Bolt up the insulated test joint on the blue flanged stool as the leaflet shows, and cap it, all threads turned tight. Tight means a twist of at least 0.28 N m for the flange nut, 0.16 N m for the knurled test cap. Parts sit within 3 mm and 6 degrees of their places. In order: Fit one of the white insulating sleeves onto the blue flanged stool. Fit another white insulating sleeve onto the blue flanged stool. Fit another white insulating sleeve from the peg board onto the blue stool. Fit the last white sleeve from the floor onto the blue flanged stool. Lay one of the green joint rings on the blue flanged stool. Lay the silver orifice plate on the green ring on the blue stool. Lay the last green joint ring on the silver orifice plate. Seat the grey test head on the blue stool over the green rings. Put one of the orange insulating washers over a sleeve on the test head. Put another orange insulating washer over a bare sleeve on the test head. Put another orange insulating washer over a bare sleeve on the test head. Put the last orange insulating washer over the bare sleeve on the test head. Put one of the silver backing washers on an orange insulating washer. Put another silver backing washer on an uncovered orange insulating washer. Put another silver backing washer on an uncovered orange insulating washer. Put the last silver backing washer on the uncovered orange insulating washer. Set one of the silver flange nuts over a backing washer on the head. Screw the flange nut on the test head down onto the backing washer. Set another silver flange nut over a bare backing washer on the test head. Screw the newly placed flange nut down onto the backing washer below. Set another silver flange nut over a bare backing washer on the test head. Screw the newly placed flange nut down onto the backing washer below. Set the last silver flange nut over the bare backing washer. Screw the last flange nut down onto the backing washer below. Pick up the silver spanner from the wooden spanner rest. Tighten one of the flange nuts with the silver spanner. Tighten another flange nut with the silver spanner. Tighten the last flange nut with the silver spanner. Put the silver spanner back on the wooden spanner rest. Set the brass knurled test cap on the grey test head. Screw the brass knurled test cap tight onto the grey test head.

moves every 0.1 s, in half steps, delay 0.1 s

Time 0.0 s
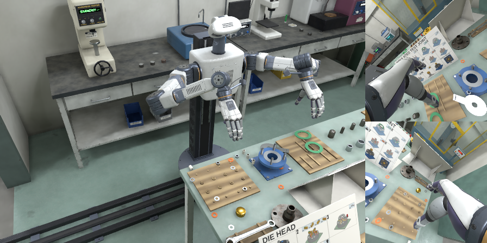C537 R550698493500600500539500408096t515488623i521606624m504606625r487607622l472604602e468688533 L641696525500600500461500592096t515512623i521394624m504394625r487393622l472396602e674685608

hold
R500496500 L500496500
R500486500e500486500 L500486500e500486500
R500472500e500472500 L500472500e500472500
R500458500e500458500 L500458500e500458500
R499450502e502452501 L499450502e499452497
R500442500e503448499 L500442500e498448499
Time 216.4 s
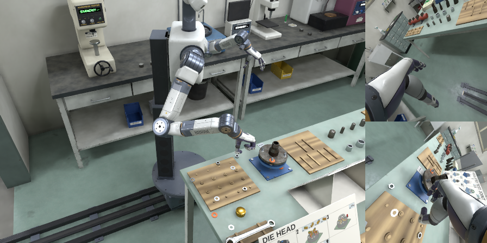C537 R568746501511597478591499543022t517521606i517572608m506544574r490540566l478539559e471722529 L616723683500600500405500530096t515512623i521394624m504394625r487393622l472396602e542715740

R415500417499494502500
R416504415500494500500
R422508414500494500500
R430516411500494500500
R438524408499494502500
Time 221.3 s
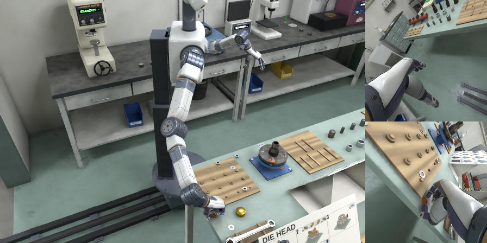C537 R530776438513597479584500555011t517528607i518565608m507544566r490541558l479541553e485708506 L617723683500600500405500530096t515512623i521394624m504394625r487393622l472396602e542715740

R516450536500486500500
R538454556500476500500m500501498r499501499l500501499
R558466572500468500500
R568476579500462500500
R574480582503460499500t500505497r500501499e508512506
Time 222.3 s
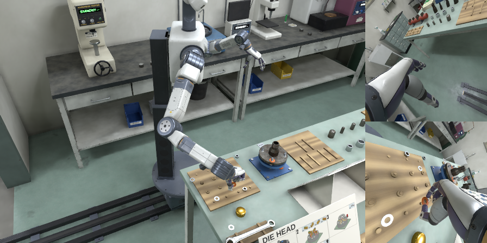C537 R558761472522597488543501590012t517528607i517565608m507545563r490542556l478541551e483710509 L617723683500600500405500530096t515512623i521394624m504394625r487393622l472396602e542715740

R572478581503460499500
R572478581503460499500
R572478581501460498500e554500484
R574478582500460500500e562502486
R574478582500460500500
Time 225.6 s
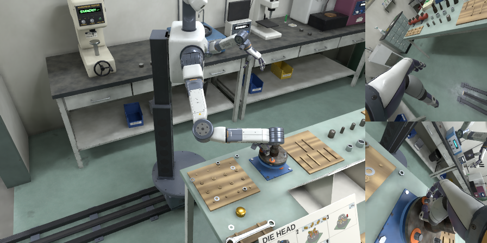C537 R599755517524597508469500595012t517528607i517565608m507545563r490542556l478541551e520709503 L617723683500600500405500530096t515512623i521394624m504394625r487393622l472396602e542715740

Rt500497500i500504500
Rt499494501i499506500
Rt499494500i499508500m500499505r500499502l500499502
Ri499507500m500499506r500498506l500498505
Ri500503500m500500506r500500505l500499504
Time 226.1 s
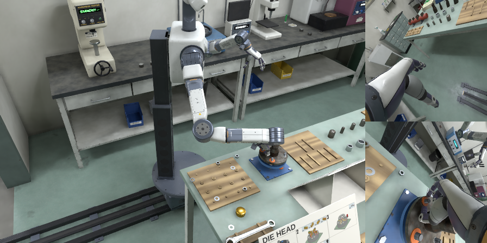C537 R599755517524597508469500595020t516523607i517571608m507544564r490542557l478541552e520709503 L617723683500600500405500530096t515512623i521394624m504394625r487393622l472396602e542715740

Ri500499500m500500506r500500503
R500498500m500500505r500500502l500500502
R500492500r500500502
R500468500m500500502r500500502
R500440500r500500502l501500502
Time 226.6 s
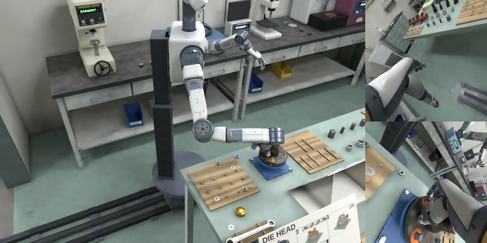C537 R599754518524597508469500595022t516521607i517572608m507544573r490541563l478540557e520709503 L617723683500600500405500530096t515512623i521394624m504394625r487393622l472396602e542715740

R503410499r500500502e501454470
R500392500e505440462
R500388500r500499501l500499501e502428459
R499400502r500499501e506440469
R500426500e507458481
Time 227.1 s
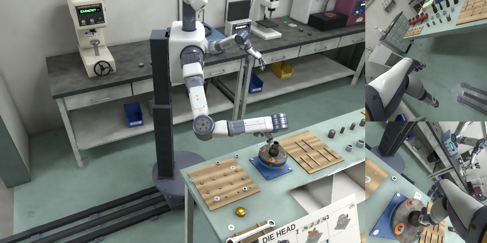C537 R599731518524597507469501595022t516521607i517572608m507544574r490540566l478539559e520695495 L617723683500600500405500530096t515512623i521394624m504394625r487393622l472396602e542715740

R500454500e504470487
R500478500e502482492
Re500490496
hold
hold
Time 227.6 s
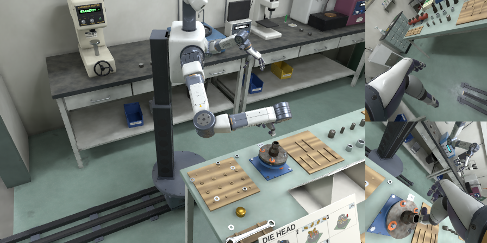C537 R599722518524597507469500595022t516521607i517572608m507544574r490540566l478539560e520691493 L617723683500600500405500530096t515512623i521394624m504394625r487393622l472396602e542715740

B501500500
B508504500
B519510501
B527513501
B525511501
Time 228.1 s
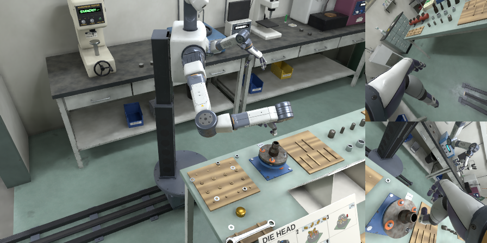C537 R605722520524597508469500595022t516521607i517572608m507544574r490540566l478539560e527691496 L622722686500600500405500530096t515512623i521394624m504394625r487393622l472396602e548715743

B513506499
B502502497
R486496493 B497499492
B498499486
B500500480
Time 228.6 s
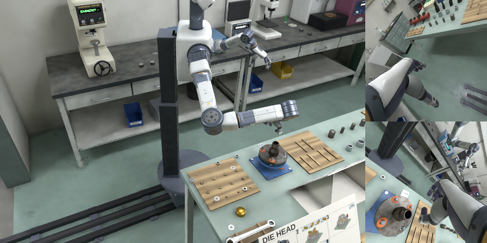C537 R605722519525597507471500596022t516521607i517572608m507544574r490540566l478539560e527691497 L626722684500600500405500532096t515512623i521394624m504394625r487393622l472396602e554715744

B501500475
B501500470
B500500464
B500500459
B500500453
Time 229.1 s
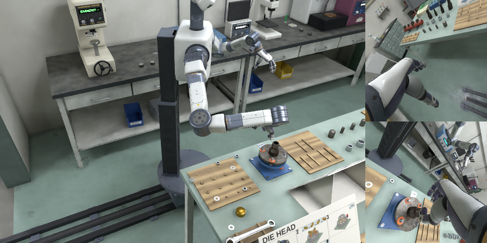C537 R593722509525597504482500598022t516521607i517572608m507544574r490540566l478539560e512691495 L632722670500600500410500543096t515512623i521394624m504394625r487393622l472396602e566715737

B500500449
B500500444
B500500440
B500500435
B500500432
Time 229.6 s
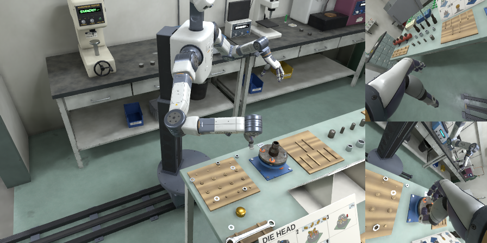C537 R566722493525597499502500600022t516521607i517572608m507544574r490540566l478539560e484691496 L638723643500600500420499560096t515512623i521394624m504394625r487393622l472396602e586715722

B500500428
B500500424
B500500422
B500500418
B500500416
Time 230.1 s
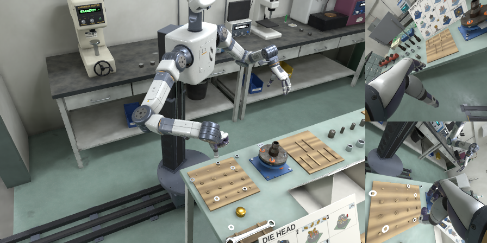C537 R526722482524597492529500596022t516521607i517572608m507544574r490540566l478539560e448691507 L636723607500600501439499580096t515512623i521394624m504394625r487393622l472396602e608715697

B500500414
B500500413
B500500411
B500500409
B500500408
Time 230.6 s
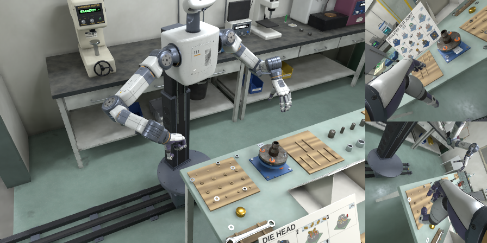C537 R478722482521597485557500582022t516521607i517572608m507544574r490540566l478539560e412691530 L621723567500600501467499594096t515512623i521394624m504394625r487393622l472396602e623715661

B500500409
B500500409
B500500410
B500500410
B500500411
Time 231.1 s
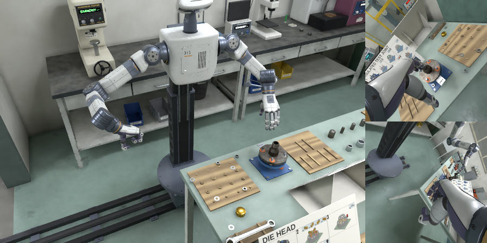C537 R432722498515597479581500559022t516521607i517572608m507544574r490540566l478539560e384691565 L594723533500600501499499600096t515512623i521394624m504394625r487393622l472396602e626715622

B500500412
B500500415
B500500416
B500500419
B500500422
